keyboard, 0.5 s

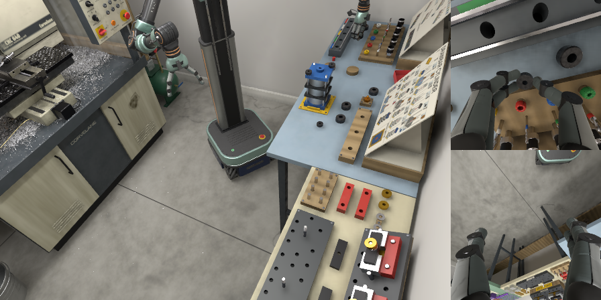R -290 768 1077, 7 99 -10, 91 -2 42, 126, tips 0 -75 146, 12 74 147, -12 74 147. L 610 968 1629, 0 100 0, 74 0 68, 20, tips 0 19 145, 12 -17 146, -12 -18 147. Base. Camera 1866, -11 74 66, 99 15 0

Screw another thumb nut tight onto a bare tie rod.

L> a17 r83 s76 q24 x15 thumb 0 -3 -1 index 0 3 0 middle 0 3 -1
